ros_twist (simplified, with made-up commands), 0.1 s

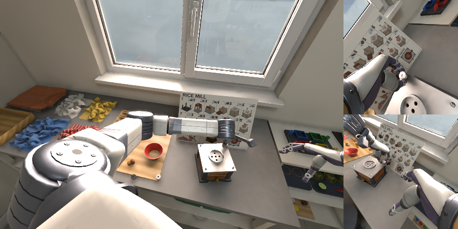R 632 -101 223, -34 26 -90, 61 79 0, 96, tips 15 -12 123, 21 106 124, 4 106 125, -13 107 122, -28 104 102. L 618 154 131, -1 1 -100, -99 -14 1, 17, tips 15 -31 124, 23 -65 125, 6 -62 125, -10 -41 58, -21 -40 52. Base. Camera 110 56 753, 53 49 -69, 68 -74 0

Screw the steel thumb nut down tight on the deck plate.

right_twist: {linear: {x: 0.000, y: 0.000, z: 0.000}, angular: {x: 0.00, y: 0.00, z: 0.00}}
right_gripper: {position: 0.096}
right_thumb: {thumb_x: 0.000, thumb_y: 0.000, thumb_z: 0.000}
right_index: {index_x: 0.000, index_y: 0.000, index_z: 0.000}
right_middle: {middle_x: 0.000, middle_y: 0.000, middle_z: 0.000}
right_ring: {ring_x: 0.000, ring_y: 0.000, ring_z: 0.000}
right_little: {little_x: 0.000, little_y: 0.000, little_z: 0.000}
left_twist: {linear: {x: 0.000, y: 0.004, z: -0.001}, angular: {x: 0.06, y: -0.04, z: -1.51}}
left_gripper: {position: 0.002}
left_thumb: {thumb_x: 0.001, thumb_y: -0.032, thumb_z: -0.010}
left_index: {index_x: -0.001, index_y: 0.021, index_z: -0.010}
left_middle: {middle_x: 0.002, middle_y: 0.021, middle_z: -0.007}
left_ring: {ring_x: -0.009, ring_y: -0.007, ring_z: -0.005}
left_little: {little_x: -0.004, little_y: -0.011, little_z: -0.010}
cmd_vel: {linear: {x: 0.000, y: 0.000}, angular: {z: 0.00}}
